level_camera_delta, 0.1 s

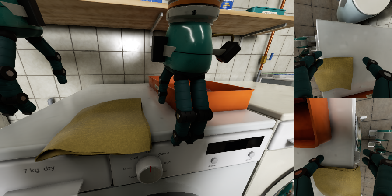R 48 92 182, -4 97 23, 16 23 -96, 97, tips 0 -58 146, 12 57 146, -12 56 147. L -202 41 190, -4 97 22, -17 -23 96, 100, tips 0 59 146, 12 -59 146, -12 -58 147. Base. Head -10 18. Camera 120, 0 31 95, 100 0 0

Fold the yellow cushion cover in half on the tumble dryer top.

R500500500500500500501t500499500i500500500m500500500 L502500502500500500500t500500500i500500500m500500500 B500500500
